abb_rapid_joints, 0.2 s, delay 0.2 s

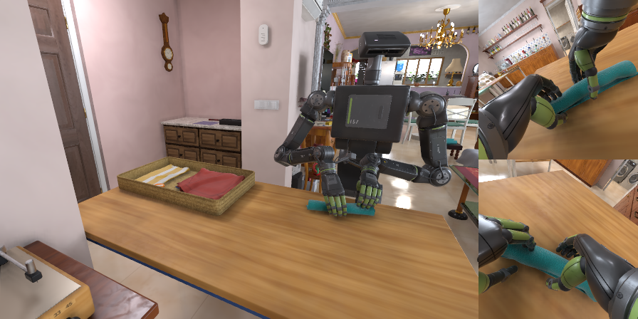R joints 13 28 -41 123 24 -77 39, 362 -50 823, -16 22 -96, 95 31 -9, 64, tips 15 7 124, 21 86 126, 4 86 125, -12 87 122, -27 89 109. L joints -6 19 -65 124 -55 -76 80, 315 15 831, 46 -16 -88, -88 -19 -43, 37, tips 15 -21 124, 21 -73 125, 4 -73 125, -12 -74 122, -28 -75 109. Torso joints 446. Base. Camera 1284 -21 1295, -85 -44 -31, -46 89 -1
T_ROB_R: MoveAbsJ [13.1,27.6,-41.3,122.6,23.7,-76.9,39.3], vmax, fine, tool0;
T_ROB_R: g_MoveTo 64.1;
T_ROB_R: Set_thumb [14.9,7.0,124.5];
T_ROB_R: Set_index [21.1,86.1,125.7];
T_ROB_R: Set_middle [4.2,85.9,125.1];
T_ROB_R: Set_ring [-12.2,86.6,121.9];
T_ROB_R: Set_little [-27.3,88.7,109.0];
T_ROB_L: MoveAbsJ [-5.9,18.7,-64.5,124.3,-54.9,-76.3,80.0], vmax, fine, tool0;
T_ROB_L: g_MoveTo 36.8;
T_ROB_L: Set_thumb [14.6,-21.0,124.0];
T_ROB_L: Set_index [20.9,-72.8,125.1];
T_ROB_L: Set_middle [3.9,-72.9,124.9];
T_ROB_L: Set_ring [-12.3,-73.6,121.8];
T_ROB_L: Set_little [-27.6,-75.1,109.3];
Set_torso [445.8];
Set_base [0.0,0.0,0.0];

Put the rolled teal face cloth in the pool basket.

T_ROB_R: MoveAbsJ [13.0,27.5,-41.1,122.7,24.1,-77.5,39.9], vmax, fine, tool0;
T_ROB_R: g_MoveTo 38.8;
T_ROB_R: Set_thumb [14.9,20.0,124.6];
T_ROB_R: Set_index [21.1,73.1,125.8];
T_ROB_R: Set_middle [4.2,71.7,125.2];
T_ROB_R: Set_ring [-12.2,72.7,122.0];
T_ROB_R: Set_little [-27.3,74.7,109.5];
T_ROB_L: Set_thumb [14.7,-21.0,124.0];
T_ROB_L: Set_index [20.9,-73.2,125.1];
T_ROB_L: Set_little [-27.5,-75.3,109.3];
